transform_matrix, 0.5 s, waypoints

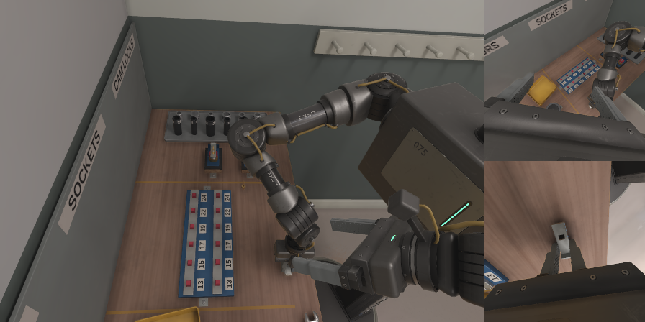R 363 -55 19, 5 14 -99, -94 35 0, 20. L 472 63 515, 47 -63 -62, -88 -40 -26, 110. Base. Camera 689 191 935, -29 -58 -76, -93 36 7
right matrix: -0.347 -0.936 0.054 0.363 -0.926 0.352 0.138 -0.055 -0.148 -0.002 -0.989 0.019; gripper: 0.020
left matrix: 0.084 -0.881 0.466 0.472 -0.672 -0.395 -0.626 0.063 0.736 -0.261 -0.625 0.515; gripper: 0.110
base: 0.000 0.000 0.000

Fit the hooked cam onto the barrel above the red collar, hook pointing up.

right matrix: 0.291 -0.956 0.032 0.351 -0.954 -0.287 0.081 -0.150 -0.068 -0.054 -0.996 0.068; gripper: 0.001
left matrix: 0.084 -0.881 0.466 0.472 -0.672 -0.395 -0.626 0.062 0.736 -0.261 -0.625 0.515
